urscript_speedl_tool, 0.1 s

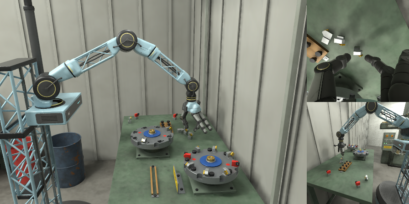R 221 659 1505, 0 100 -1, 73 -1 -68, 40, tips 0 -33 176, 30 123 159, 0 31 178, -30 124 157. Base. Camera 1595, -1 31 95, 100 3 0

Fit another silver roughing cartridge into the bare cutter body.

speedl(in_tool([-0.002, 0.001, 0.062, 0.00, 0.00, 0.00]), a=5)
rq_move(188)
set_thumb([0.000, 0.000, 0.000])
set_index([0.000, 0.000, 0.000])
set_middle([0.000, 0.000, 0.000])
set_ring([0.000, 0.000, 0.000])
set_base([0.000, 0.000, 0.00])
